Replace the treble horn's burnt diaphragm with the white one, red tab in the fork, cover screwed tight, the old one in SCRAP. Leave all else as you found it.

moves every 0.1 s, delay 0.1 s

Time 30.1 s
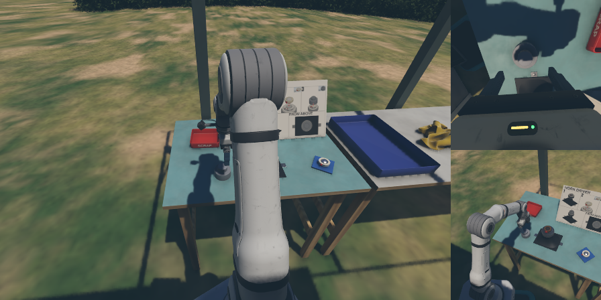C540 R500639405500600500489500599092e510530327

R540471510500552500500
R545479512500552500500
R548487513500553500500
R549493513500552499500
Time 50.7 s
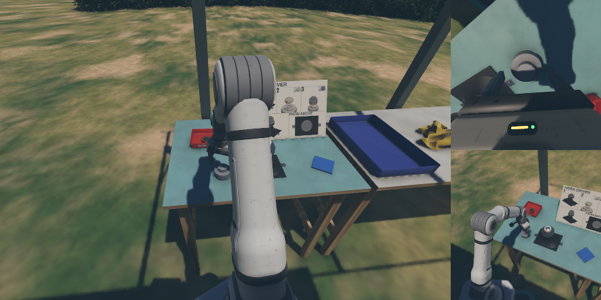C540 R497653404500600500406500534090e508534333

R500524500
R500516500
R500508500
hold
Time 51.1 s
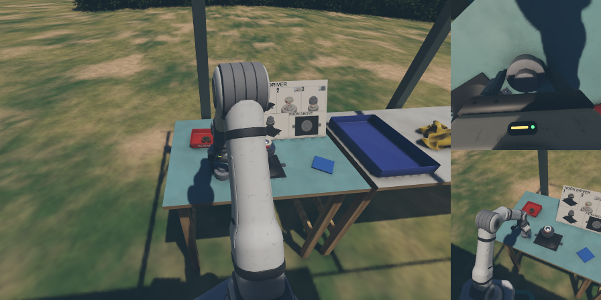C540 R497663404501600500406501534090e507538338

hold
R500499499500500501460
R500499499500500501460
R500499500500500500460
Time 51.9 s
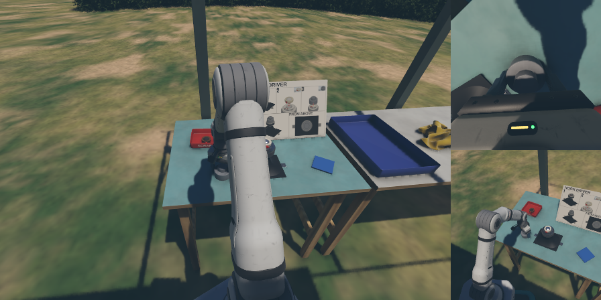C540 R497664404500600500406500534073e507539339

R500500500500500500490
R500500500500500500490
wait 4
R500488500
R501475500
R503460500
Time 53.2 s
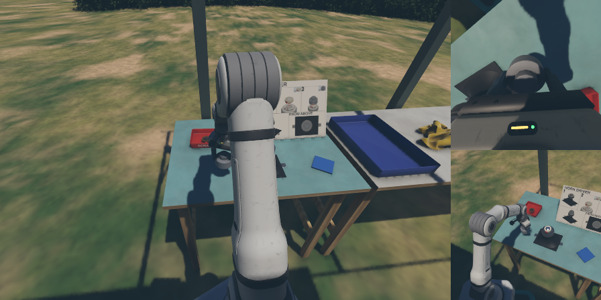C540 R499643405500600500406500534073e510531328

R531455508
R539463511
R545470512
R550479513
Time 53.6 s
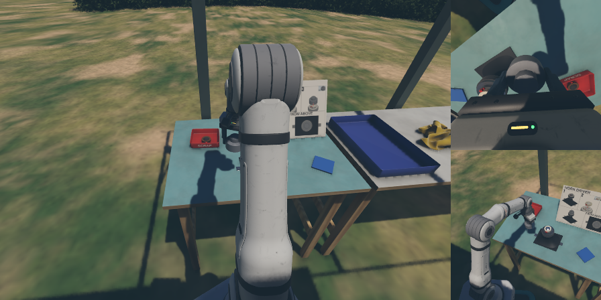C540 R512624408500600500406500534073e515527323

R551486514
R550494514
R546499512
R532507508
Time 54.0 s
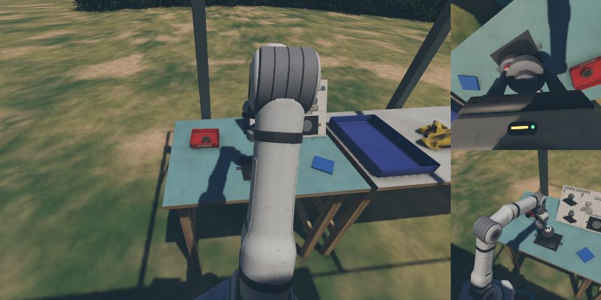C540 R533618414499600500406499534073e523529326

R516512504
R505509502
hold
hold
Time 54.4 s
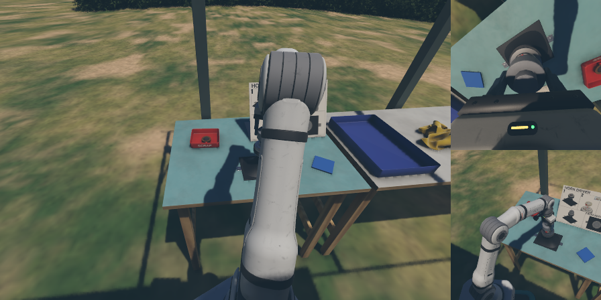C540 R542621416500600500406500534073e527532329

hold
R499508499
R499516499
R500517499
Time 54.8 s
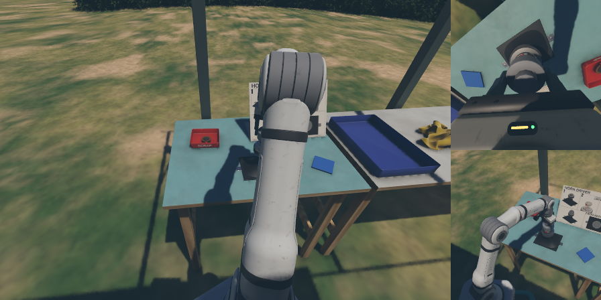C540 R542622416500600500406500534073e526532329

R500513500
R500508499
R500506500
R500505500
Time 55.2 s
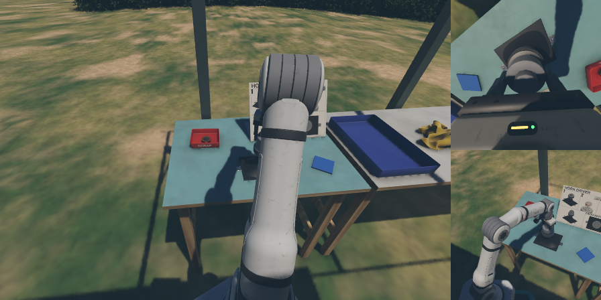C540 R542628416500600500406500534073e527533331

R500505500
hold
R500502500
hold
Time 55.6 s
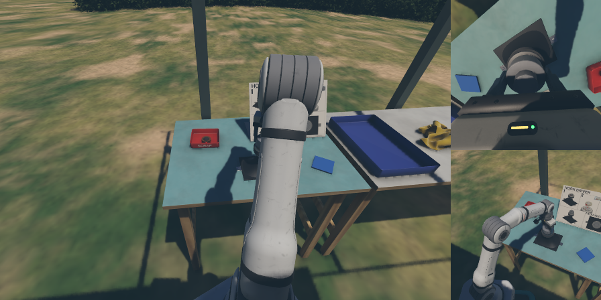C540 R542630416500600500406500534073e527533332

hold
R500502500500522500500
R500502500500544500500
R500502500500554500500
R500502500500555500500
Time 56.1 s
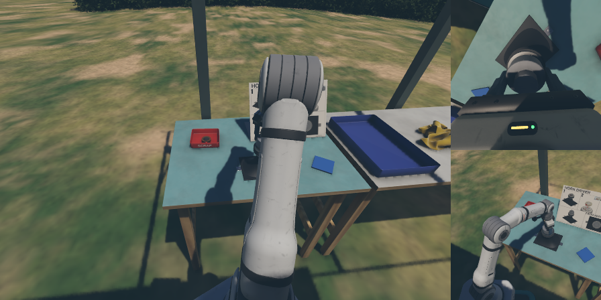C540 R542630416500600500426500568073e527533332

R500502500500555499500
R500502501501555499500
R500502501501555499500
R500502501501555499500
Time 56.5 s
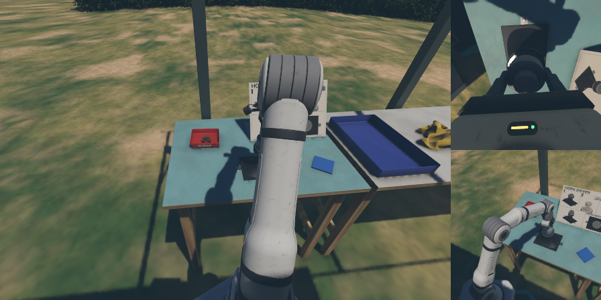C540 R542630416500600500497500600073e527534332

R501502501501556499500
R501502501501556499500
R501501501501555499500
R501501501501555499500
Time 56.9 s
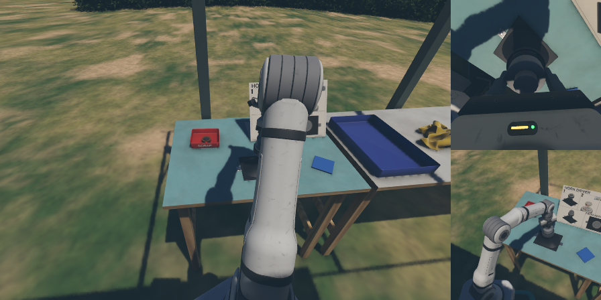C540 R542630416499600500569501572073e527534332

R501501500501555499500
R501501500501555499500
R501501500500555499500
R501501500500555498500
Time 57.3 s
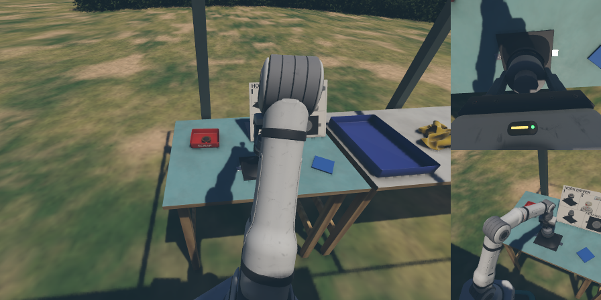C540 R542630416499600500600501501073e527534332

R501501500500554498500
R501501500500554498500
R501501500500554498500
R501501500500554498500
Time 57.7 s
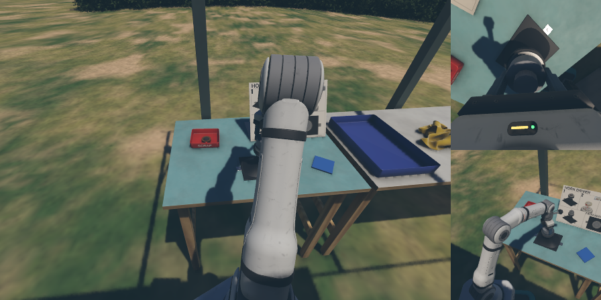C540 R542630416499600500571501430073e527534332

R501501500500554498500
R501501500500555499500
R501501500499555499500
R501501500499554499500
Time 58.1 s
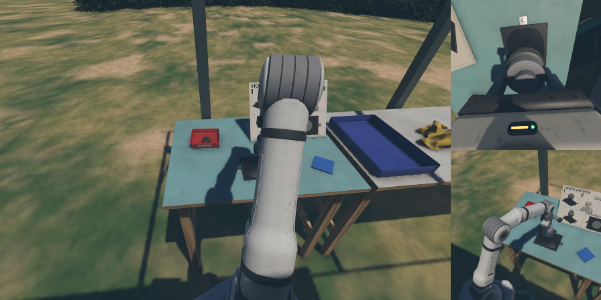C540 R542630416499600501510501400073e527533332

R501501500500554499500
R500501500500554499500
R500500500500555500500
R500500500500555500500
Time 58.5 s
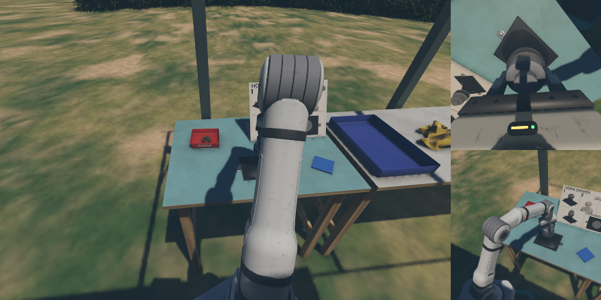C540 R542630416500600500429500430073e527533332

R500500500500554500500
R500500500500550500500
R500500500500532500500
R500500500500513500500
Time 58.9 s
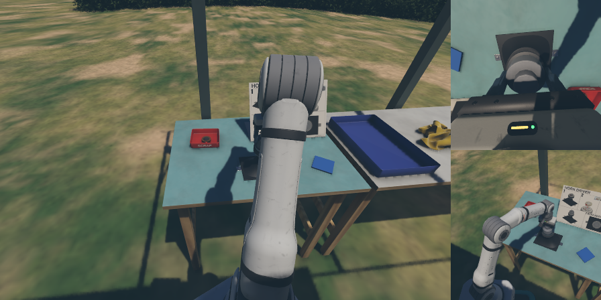C540 R542630416500600500400500496073e527533332

hold
hold
R500500500500500500510
R500500500500500500509
hold
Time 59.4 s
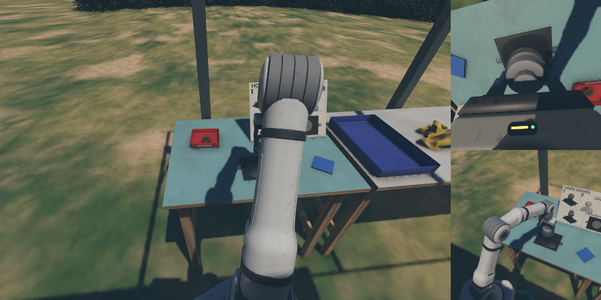C540 R542630416500600500400500501073e527533332

hold
R500500500500496500500
R500500500500477500500
R500500500500456500500
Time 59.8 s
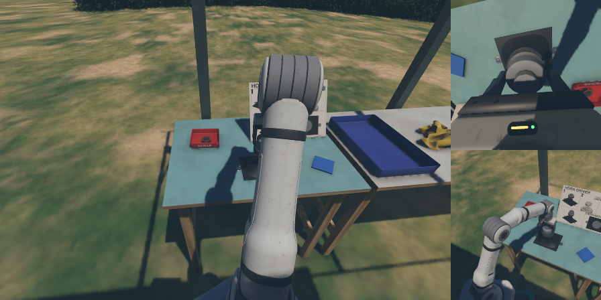C540 R542630416500600500400500496082e527533332

R500500500500445500500
R500500500499442500500
R500500500499442500500
R500500500500443500500
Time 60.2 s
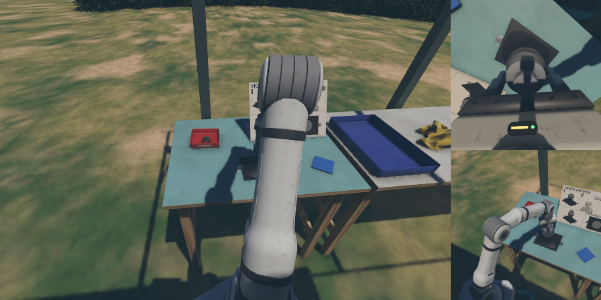C540 R542630416500600500433500426082e527534332

R501500499500443500500
R501499499499442500500
R500500500499442500500
R500500501500443501500
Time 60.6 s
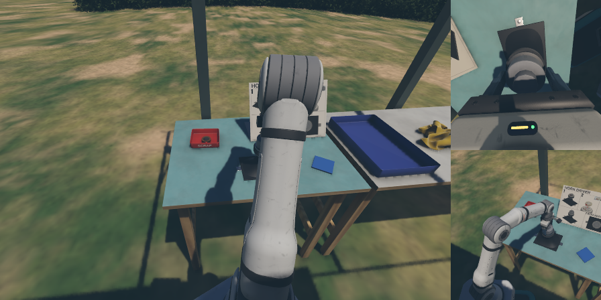C540 R542630416500600500510500401082e527533332

R500500500500443501500
R500499500499443500500
R500500500499443500500
R500500500500442500500
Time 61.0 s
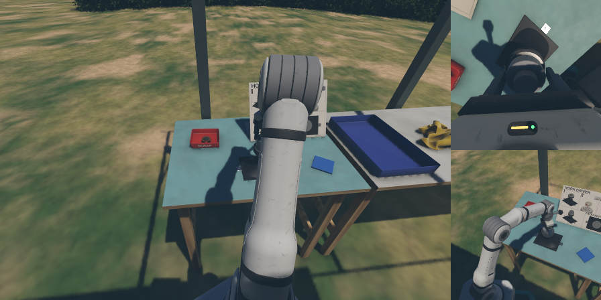C540 R542630416500600500581500441082e527533332

R500500500500442500500
R500499500500443500500
R500500500499443500500
R501500500499443500500
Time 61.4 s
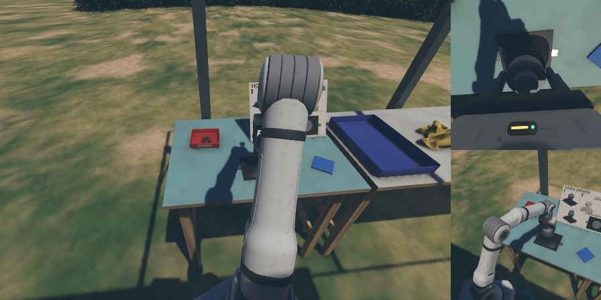C540 R542630416500600500598500520082e527533332

R500500500500442500500
R500500500500442500500
R500500499499443500500
R500500500499447500500
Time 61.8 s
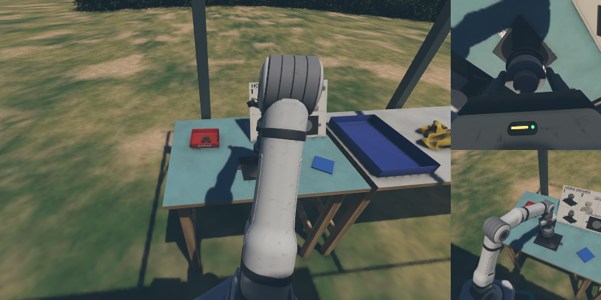C540 R542630416500600500550500586082e527534332

R500500500500466500500
R500500500500487500500
hold
R500500500500500500460
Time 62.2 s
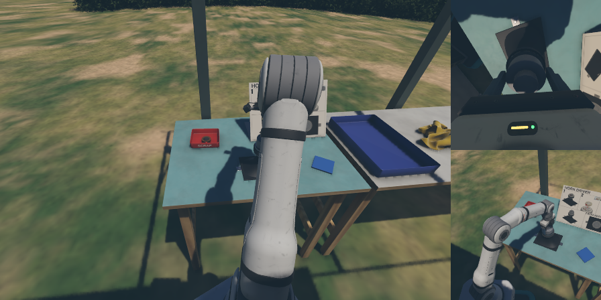C540 R542630416500600500512500599082e527534332

R500499500500500500460
R500499500500500500460
R500500500500500500460
R500500500500500500460
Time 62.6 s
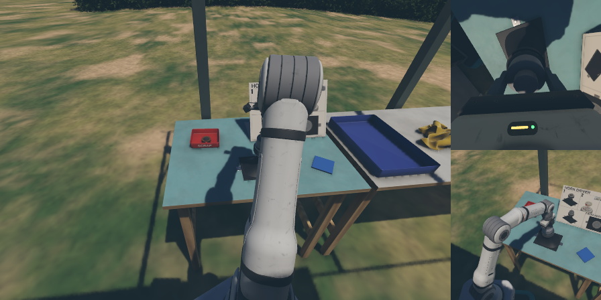C540 R542630416500600500512500599073e527534332

R500500500501500500490
R500500500501504500490
R500500500501523500490
R500500500501544500500
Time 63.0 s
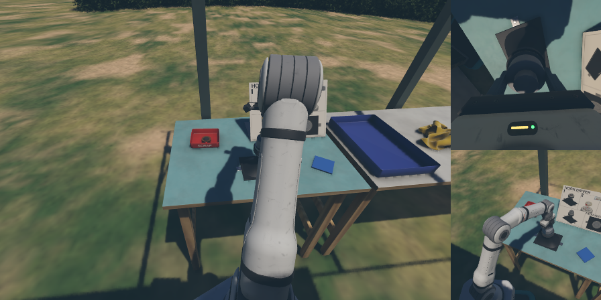C540 R542630416500600500517500599073e527534332

R500500500501555500500
R500500500501558499500
R500500500501558499500
R500500500501557499500
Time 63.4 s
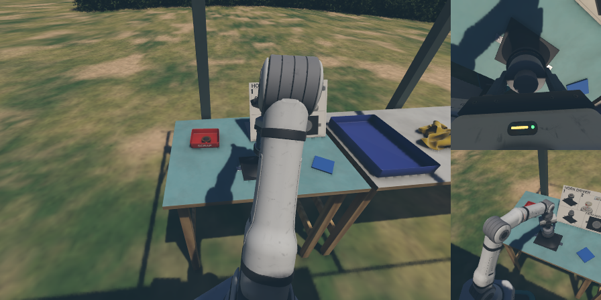C540 R542630416499600499582501557073e527534332

R500500501501557499500
R501500501501558498500
R501500501501558498500
R501500500501557498500
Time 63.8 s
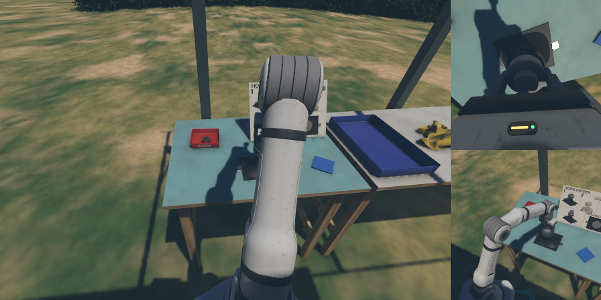C540 R542630416499600499599501487073e527534332

R501500500500557498500
R501500500500557498500
R501500500500557498500
R501500500500558498500
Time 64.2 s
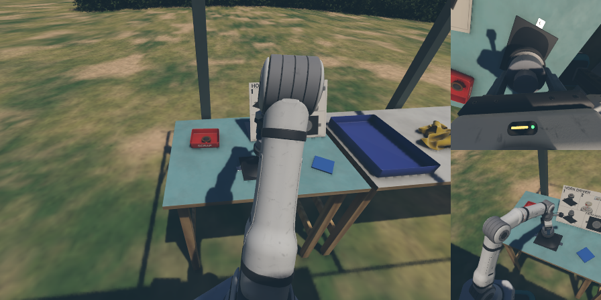C540 R542630416499600500548501413073e527533332

R501500500499558499500
R501500500499557499500
R501500500499557499500
R501500500499558499500
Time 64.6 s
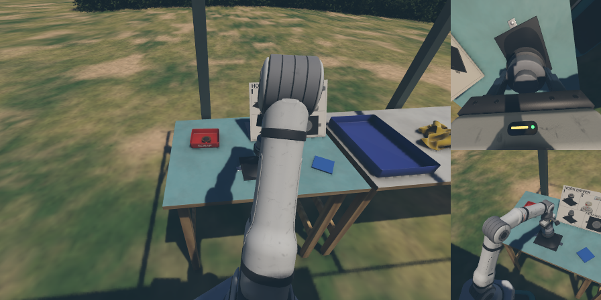C540 R542630416500600501468500405073e527533332

R501500500500558499500
R501500500500557500500
R501500500500557500500
R501500500500554500500
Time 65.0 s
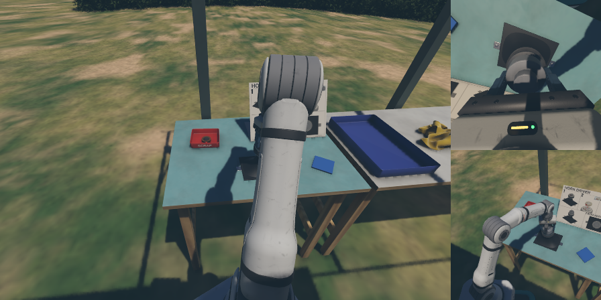C540 R542630416500600500408500461073e527533332

R501500500500534500500
R501500500500513500500
hold
hold
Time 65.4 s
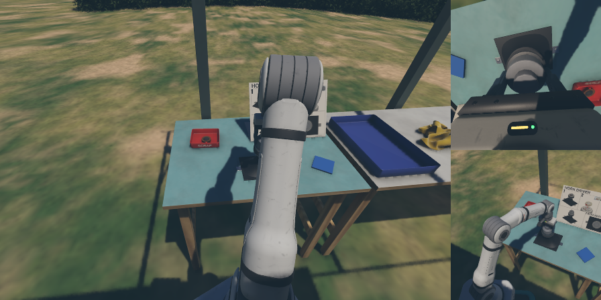C540 R542630416500600500400500501073e527534332

R501500500500500500510
hold
hold
hold
R499500500500495500500
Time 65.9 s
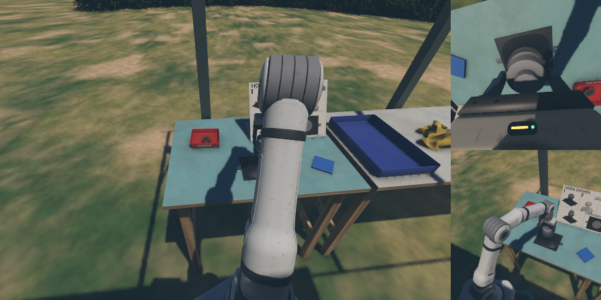C540 R542630416500600500400500502083e527534332

R499500500500476500500
R500500500500456500500
R500500499499445500500
R500500499499443500500
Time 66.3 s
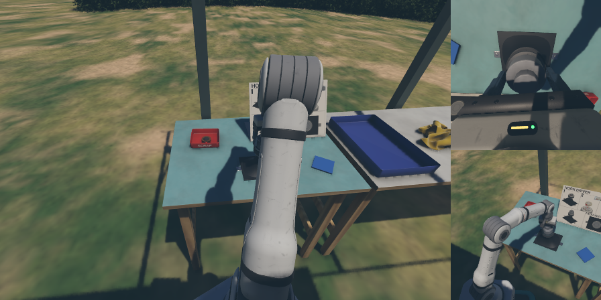C540 R542631416500600500405500469083e527534332

R500500500500442500500
R500500500500442500500
R500499500500443500500
R500500500499443500500
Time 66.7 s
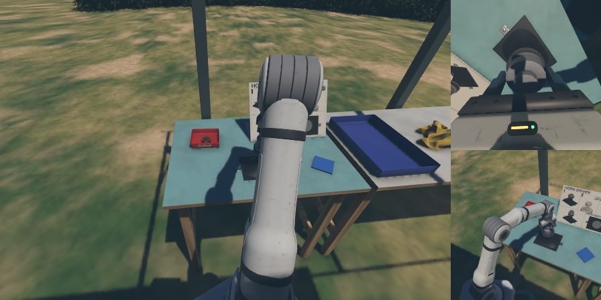C540 R542631416500600500459500409083e527534332

R500500500499443500500
R500500500499442500500
R500499500499442501500
R500499500499443501500
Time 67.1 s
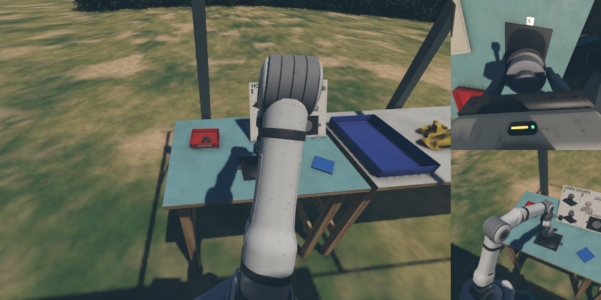C540 R542631416500600500530500405083e527534332

R500500500500443500500
R500500500500443500500
R500500500500443500500
R501500500499442500500
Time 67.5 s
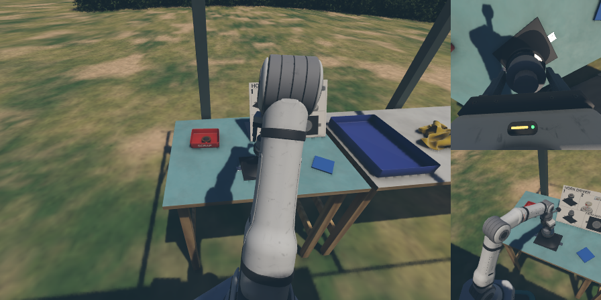C540 R542630416500600500595500469083e527534332

R500500499499442500500
R500500500500443500500
R500500500500443500500
R500500500499443500500
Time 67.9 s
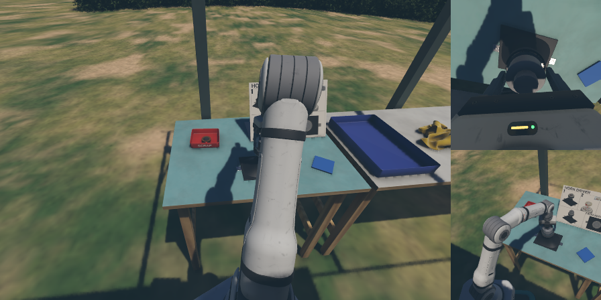C540 R542631416500600500587500550083e527534332

R500499500499442500500
R500500500500446500500
R500500499500466500500
R500500500500487500500
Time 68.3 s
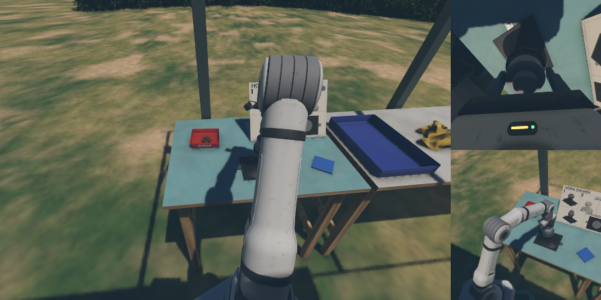C540 R542631416500600500523500597083e527534332

hold
R500500500500500500460
R500500499500501500460
R500500500500501500460
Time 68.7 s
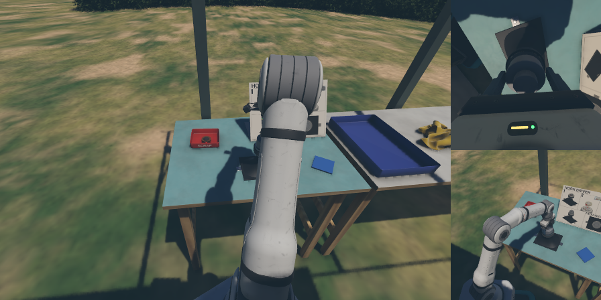C540 R542631416500600500511500599081e527534332

R500499500500500500460
R500499500500504500490
R500499500500523500490
R500499500500544500490
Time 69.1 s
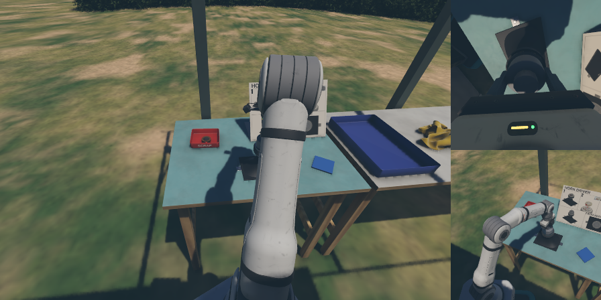C540 R542631416500600500514500599073e527534332

R500499500501555500500
R500500500501557500500
R500500500501558500500
R500499500501558499500
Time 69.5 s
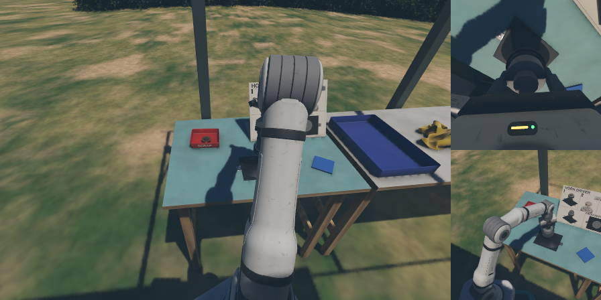C540 R542631416500600499576500566073e527534332

R501499500501557499500
R501499500501557499500
R501499500501558499500
R501500500501558498500
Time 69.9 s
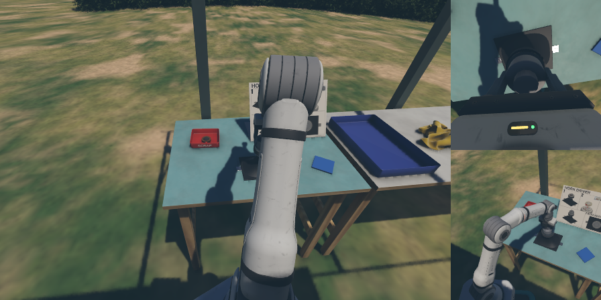C540 R542631416499600499599501488073e527534332

R501500500500557498500
R501499500500557499500
R501499500500557499500
R501499500500557499500
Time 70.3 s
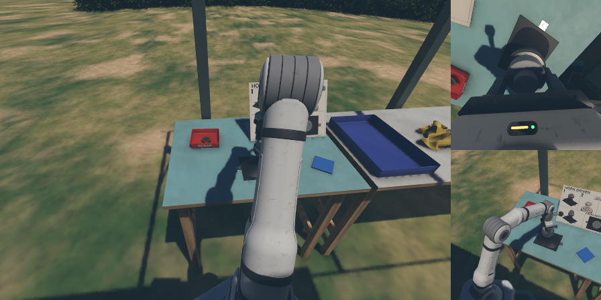C540 R542631416499600500565501424073e527534332

R501499500500557499500
R501500500500558499500
R501500500500558499500
R501499500500557499500
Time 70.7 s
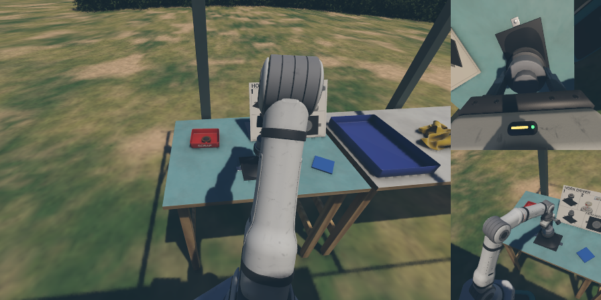C540 R542631416499600500477500403073e527534332

R501499500500557499500
R501499500500557499500
R501499500500558499500
R501500500500554499500
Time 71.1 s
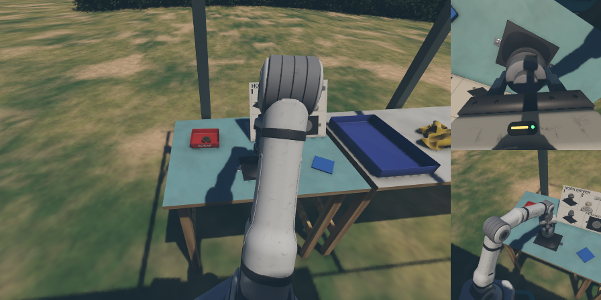C540 R542631416500600500413500451073e527534332

R501499500500534499500
R501499500500513499500
hold
hold
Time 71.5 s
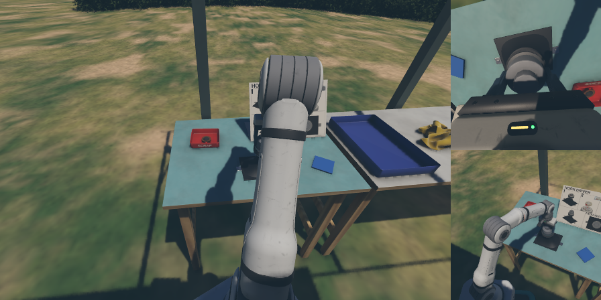C540 R542631416500600500400500501073e527534332

R501499500500499499510
R501499500500499499509
hold
hold
R499500500500496500500
